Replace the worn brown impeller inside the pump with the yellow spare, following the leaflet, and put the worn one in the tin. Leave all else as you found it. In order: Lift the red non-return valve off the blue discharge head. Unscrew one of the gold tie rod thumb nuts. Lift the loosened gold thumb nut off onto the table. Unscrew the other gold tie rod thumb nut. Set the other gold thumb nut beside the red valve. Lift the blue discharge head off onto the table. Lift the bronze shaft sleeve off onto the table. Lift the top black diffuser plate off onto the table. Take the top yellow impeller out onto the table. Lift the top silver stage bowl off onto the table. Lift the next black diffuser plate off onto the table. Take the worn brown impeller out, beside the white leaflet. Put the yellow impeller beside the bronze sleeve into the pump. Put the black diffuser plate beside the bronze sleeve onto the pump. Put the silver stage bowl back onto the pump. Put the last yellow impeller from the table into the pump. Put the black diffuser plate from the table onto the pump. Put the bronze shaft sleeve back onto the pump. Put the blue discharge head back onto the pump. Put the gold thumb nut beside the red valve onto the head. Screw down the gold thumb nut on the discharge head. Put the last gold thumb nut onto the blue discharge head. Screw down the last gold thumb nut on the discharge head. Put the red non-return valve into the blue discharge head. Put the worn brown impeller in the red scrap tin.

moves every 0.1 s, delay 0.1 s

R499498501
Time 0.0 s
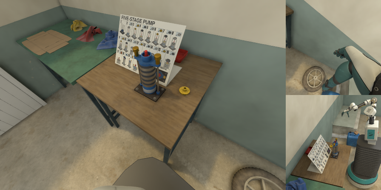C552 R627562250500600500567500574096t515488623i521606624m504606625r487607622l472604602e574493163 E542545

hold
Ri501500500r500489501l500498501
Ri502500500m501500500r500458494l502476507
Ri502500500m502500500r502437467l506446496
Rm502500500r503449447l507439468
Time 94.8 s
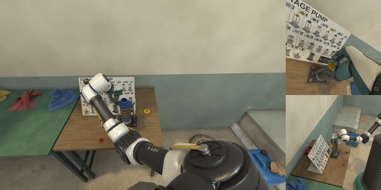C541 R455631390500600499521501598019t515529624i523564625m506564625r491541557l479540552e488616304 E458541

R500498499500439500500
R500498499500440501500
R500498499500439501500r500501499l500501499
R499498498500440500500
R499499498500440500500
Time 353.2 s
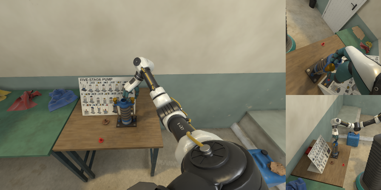C541 R483631390499600499410499457032t515523624i524570625m507571625r490540566l479539559e528602331 E458541

hold
Rt500510500i500490500m500490500
Rt501505499i499499500m500499500
Rt500503500i500498500m500498500
Rt500499500i500496500m500496500
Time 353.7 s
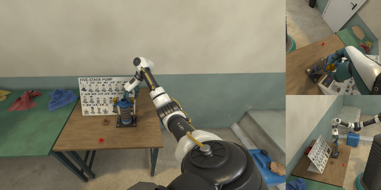C542 R483631390499600499410499457025t515526624i524566625m507566625r490540566l479539559e528601331 E458541

Ri500496500m500496500
Ri500495500m500495500
Rt501508498i499498499m500499499
Rt502517496i499495498m499495498r500500497l500501498
Rt502521494i499493497m499494497l501500497
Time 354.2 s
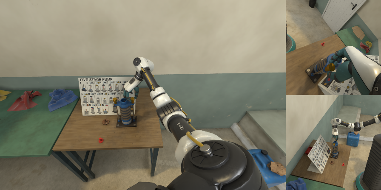C541 R482631390499600499410499457022t515525625i524562625m507563625r490540566l479539559e528602332 E458541

Ri499492497m499493497l501500497
R499498498500506501500t502519494i498491497m500492497r500500497l501500497
R499498498500519500500i498490497
R500498498500531500500t502521494m500492497r500500497l500500498
R500498498500536500500t502522493i498489497m500491497r499500497l500500498
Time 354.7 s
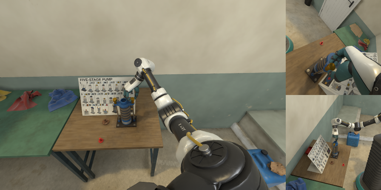C542 R483631390499600499406499467019t515528624i524563625m506562624r491540561l479539555e531603330 E458541

R500498498500541500500t502523492m500491496l500500498
R499499498500547500500r500501497l500501498
R499499498500553500500t504523492i498489496m499490495r500501498
R499498498499555500500t505525491i498488496m499489495l500501499
R499498499499557500500r500501499l500501499
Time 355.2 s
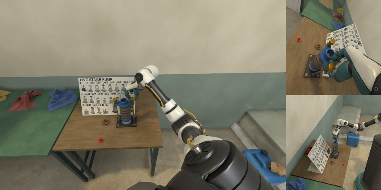C541 R482631390499600499413499549019t513529624i524562625m506563625r490541557l479540552e544616318 E458541

R499498499499556499500
R499498499500556499500r500501499l500501499
R498498499499557499500
R499498499499558498500
R499498498499559498500r499502499
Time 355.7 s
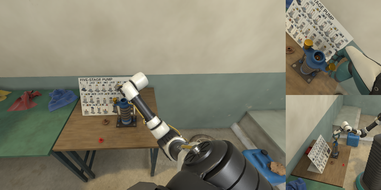C541 R483631391497600499491501600019t513529624i524562625m506562624r490542556l478542551e519625308 E458541

R499498498499559498500
R498498498499553499500
R498498498499544499500
R499498498499528499500
R499498498499513499500t507524492
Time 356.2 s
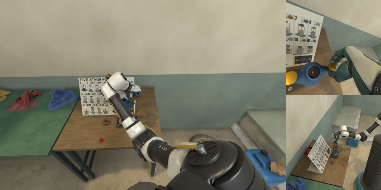C541 R483631391498600500567501574019t512529624i524562625m506563624r490543556l478542551e501620309 E458541

hold
hold
R499498498499496500500t504515496i499492498m500493498
R498498499499488500500t500503500i500499500m500499500
R499498499499473500500t499498500i500502500m500502500
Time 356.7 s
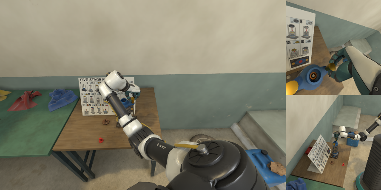C541 R483631391499600500574501567019t513529624i524562625m506563625r490543556l478542551e499618310 E458541

R499499499500458500500t499497500i500504500m500504500
R499499498500447500500t500495500i500507500m500506500r500499501l500499501
R500498498500442501500t501495500m500506500r500499502
R501497498501441501500t502498500m500503500r500498506l501498505
R501498498501441501500r500499504l501499504
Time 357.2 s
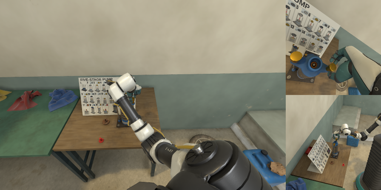C541 R483631391499600499512501599031t513523624i524569625m506569625r490542557l478541551e515625308 E458541

R499498498501443501500r500499507l501498504
R499498498500445501500r500499505l501499503
R499498498500444501500
R500499498500443501500r500500502l500500502
R500498499500443501500r500500501
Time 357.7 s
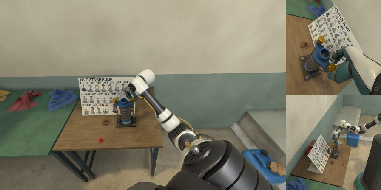C541 R482631390500600499424500565032t514523624i524570626m506570625r490540565l479538557e542618317 E458541

R500497500500445501500l500500501
R500497500500446501500l500501501
R500498499500447501500
R499498498500457501500
R499497498500476501500
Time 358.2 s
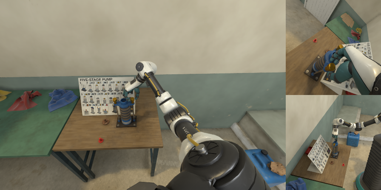C541 R483631390499600499403499476032t514523624i524570626m506570625r490540566l478539559e534605329 E458541

hold
hold
R501498498
hold
hold
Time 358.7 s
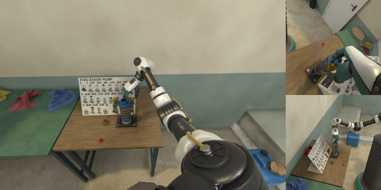C541 R483631390498600499410498456032t514523624i524570626m506570625r490540566l478539559e528601332 E458541

Rt501510500i500494500m500490500
R500498498
Rt500502500i500494500m500495500
R500498497500499500500t500502499i500496500
Rt501511497i499496499m500496498r500500499l501500499
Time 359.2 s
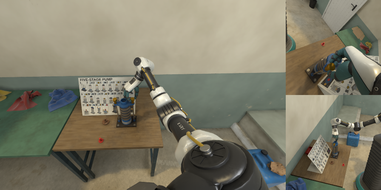C542 R483631390499600499410498456022t515527625i524565626m506563626r490540566l478539559e528601331 E458541

Rt502521494i498492497m500491496r500500497l501500497
Rt503525493i498491497m500490496
Rt503526491i498490496m500489495r500500497
R499498498500506500500t503526490r500500497l501501498
R499498498500519500500m499489495l501501498
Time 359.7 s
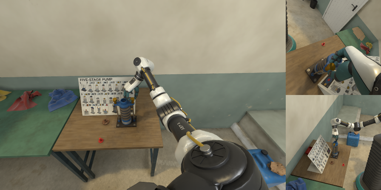C542 R483631390499600499410498456019t515529625i523563625m506562625r490540563l479539557e527601331 E458541

R500498498500532500500t503526491r500500497l500500498
R500498498500539500500t504526491l500500498
R499498498500542499500r500501497l500500498
R499498499500544499500
R499498499500545500500m500488495r500501498l500501498
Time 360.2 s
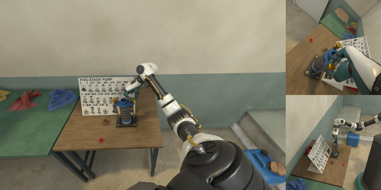C541 R483631390499600499400499506019t513529624i523563625m506562625r490540559l479540553e541609325 E458541

R499498498500546500500
R499498498500546500500r500501498
R499498499500546500500
R499498499500546499500
R499497499499545499500t507526491r499501499l500501500
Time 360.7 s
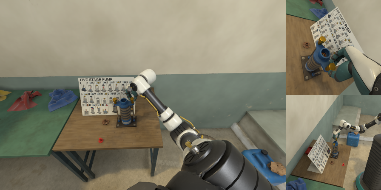C541 R482631390498600499433499574019t512529624i523563625m506562625r490542556l478541551e541619315 E458541

R499497499499546499500
R499498499499546499500
R499497498500541499500
R499497498500530499500
R499497499499520499500t509525491m499487494
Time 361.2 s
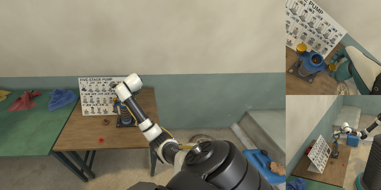C541 R483631390498600500503500600019t512529624i523563625m506563625r489543556l478542551e518625308 E458541

R499497499499516499500
R499497499499516499500
R499497498500516499500
R500498498500498500500
hold
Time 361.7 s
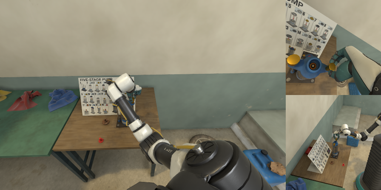C541 R483631390499600500533501594019t513529624i523563625m506563625r489543556l478542551e509624307 E458541

hold
R499498499
hold
R499498499500501500500
R499498499500505500500
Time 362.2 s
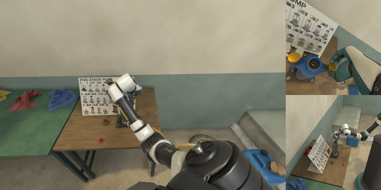C541 R483631390499600500526501596019t514529624i523563625m506562625r489543556l478542551e511624307 E458541

R499498499500509500500
R499498499500512500500
R499498499500512500500
R499498499500509500500
hold
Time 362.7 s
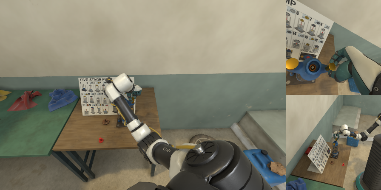C541 R483631391499600500542500591019t513529624i523563625m506563625r489543556l478542551e507623307 E458541

Rt509526491
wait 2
Rt505515496i499494498m500493497
Rt500501500i500499500m500499500
Rt500498500i500502500m500502500
Rt500496500i500504500m500504500
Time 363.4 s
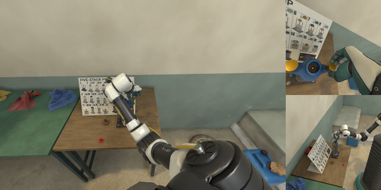C541 R483631391499600500543500590020t513528624i523563625m506563625r489543556l478542551e507623307 E458541

Rt501493500i500509500m500508500r500499502l500499501
Rt502493499m500509500r500499504l501498503
Rt502496500i500504501m500505501r501497504l501498506
Rt501500500r500499505l500499504
R500493498l500500502
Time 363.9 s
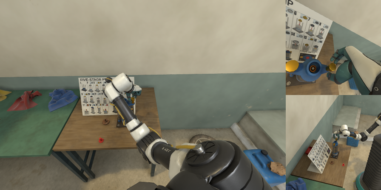C541 R483631391499600500543501590037t515520624i524572625m506572625r490541559l478540554e507623307 E458541

R500484498500499500500r500500503l500500502
R499476498500493500500
R497475496500480500500i500501500r500500502
R493480491500468500500r500500502l501500501
R488486486500460500500r500500502
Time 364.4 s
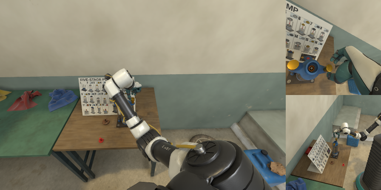C541 R483624390499600500532501595036t515521624i524572626m506572626r490540564l478540558e508621310 E458541

R483492481500458500500r500500502l501500501
R478499477501457500500l500499501
R473506474501458500500
R469513470500458500500
R465520468500459500500
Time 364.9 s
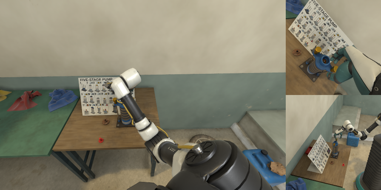C541 R473622381500600500462500593036t515521624i524573626m506572626r490540566l478539559e516625308 E458541

R463528467500460500500
R462534469500463500500
R463538472499468501500
R465541475499473501500
R466544476500478500500
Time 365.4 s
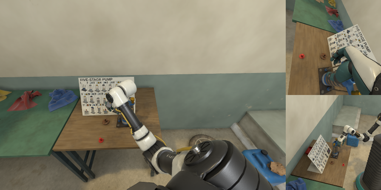C541 R456637367500600500414500550036t515521624i524573626m506572626r490540566l478539559e513629300 E458541

R466544478501483500500
R467544479500485500500
R468545480500486500500
R469545481500486500500
R472540484501488501500
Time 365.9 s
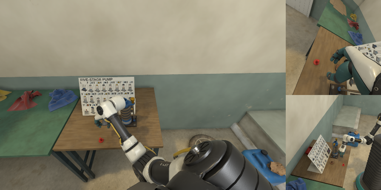C541 R439660357501600499402501520036t515521624i524573626m506572626r490540566l478539559e503631290 E458541

R478531488501492501500
R487519492501495500500
R494508495500498500500
hold
hold
